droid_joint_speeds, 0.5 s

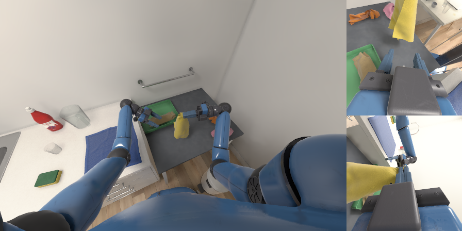R joints 21 14 102 90 -108 -155, 494 -150 1114, 8 99 -13, 1 13 99, 3. L joints -3 34 66 58 -111 -94, 559 10 996, -32 -77 -55, -92 40 -3, 56. Torso joints 717. Base. Head -10 52. Camera 104 -13 1635, 60 -11 -79, -17 -98 0

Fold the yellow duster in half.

[0.00, 0.00, 0.00, 0.00, 0.00, 0.00, 0.96, -0.18, 0.28, -0.29, -0.29, -0.09, -0.37, 0.51, 0.000, 0.000, 0.000, 0.000, 0.00, 0.00]
